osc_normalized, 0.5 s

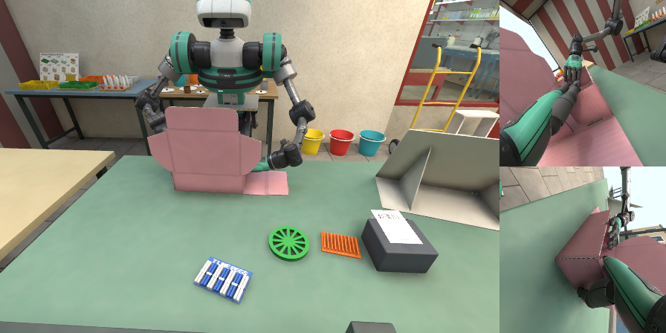R 495 -128 806, 58 -2 -82, 0 100 -2, 3, tips 14 44 122, 22 63 125, 4 63 125, -13 63 121, -27 62 109. L 472 112 788, -14 -45 -88, -6 89 -45, 28, tips 50 -105 74, 27 -143 97, 4 -153 102, -17 -144 97, -40 -123 85. Base. Camera 1207 198 1297, -84 -7 -53, -8 100 1

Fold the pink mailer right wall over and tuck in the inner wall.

[0.001, 0.005, 0.016, 0.007, -0.007, -0.002, 1.00, -0.007, -0.012, 0.008, -0.003, 0.015, 0.003, 0.000, 0.000, 0.000, 0.000, 0.000, 0.000, 0.006, 0.001, 0.003, 0.000, 0.000, 0.000, 0.000, 0.000, 0.000, 0.39, 0.000, 0.000, 0.000, 0.000, 0.000, 0.000, 0.000, 0.000, 0.000, 0.000, 0.000, 0.000, 0.000, 0.000, 0.000, 0.000, 0.000, 0.000]
